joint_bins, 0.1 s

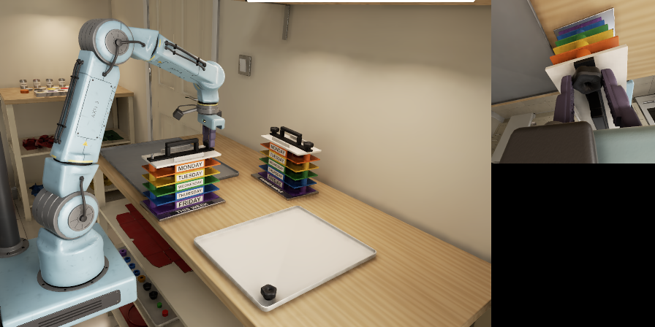R joints -19 15 -10 100 -19 77 -9, 500 90 190, -1 1 -100, -8 -100 -1, 31. Torso joints 470. Base. Camera -85 -870 546, 57 74 -36, 80 -59 6

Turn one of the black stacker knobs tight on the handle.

124 129 121 126 130 129 165 4 128 128 128 128
